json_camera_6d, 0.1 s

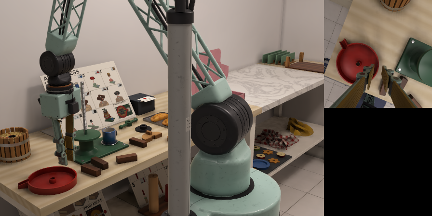R -337 171 1466, 2 95 31, 45 -28 85, 27. Base. Camera 683, -1 -95 -31
{"arm": {"position": [-0.337, 0.171, 1.466], "rotation": [-0.893, -0.127, 0.433, 0.451, -0.283, 0.847], "gripper": 0.027}, "base": [0.000, 0.000, 0.000]}

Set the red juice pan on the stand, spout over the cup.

{"arm": {"position": [-0.337, 0.173, 1.466], "rotation": [-0.893, -0.129, 0.432, 0.450, -0.284, 0.847], "gripper": 0.028}, "base": [0.000, 0.000, 0.000]}
